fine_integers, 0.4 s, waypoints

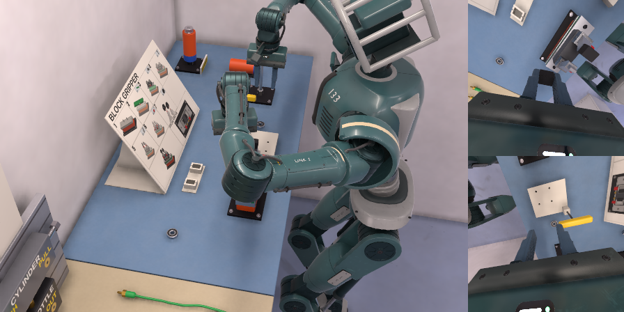R 320 -159 241, 0 0 -100, 100 -1 0, 38. L 361 131 218, 1 0 -100, -94 -34 -1, 25. Base. Camera 174 1174 1161, 13 -73 -67, -98 -19 2
32031,-15931,24054,22310,22113,-10,3842,36110,13115,21816,-25666,18003,-84,2543,0,0,0

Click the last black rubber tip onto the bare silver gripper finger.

32042,-15949,24068,22315,22122,10,3842,31868,10010,22100,-22139,22291,53,0,-3,-1,0
